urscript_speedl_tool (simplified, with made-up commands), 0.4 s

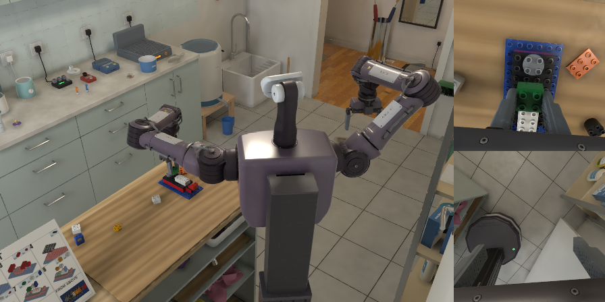R 526 934 1528, 0 100 0, 100 0 5, 110. L -258 1176 1583, -1 100 0, 61 0 79, 30. Base. Camera 1270, -1 56 83, 100 2 0

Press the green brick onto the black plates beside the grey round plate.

right: speedl(in_tool([-0.001, -0.001, 0.000, 0.00, 0.00, 0.00]), a=5)
right: rq_move(0)
left: speedl(in_tool([0.000, 0.009, 0.006, 0.01, -0.01, 0.02]), a=5)
left: rq_move(255)
set_base([0.000, 0.000, 0.000])
